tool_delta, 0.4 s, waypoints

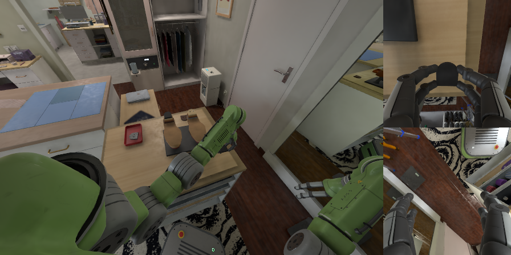R 527 591 145, 0 100 0, -94 0 34, 126, tips 18 -74 147, 18 74 147, -18 74 147, -18 -74 147. L 183 622 415, -1 100 -1, 97 1 25, 33, tips 19 24 146, 18 -25 146, -18 -26 146, -18 27 146. Base. Head 20 47. Camera 696, 0 73 68, 100 0 0

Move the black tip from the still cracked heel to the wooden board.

R500500500i500500500m500500500r500500500 L497501550499500500485t500479492i500530488m500532487r500468488
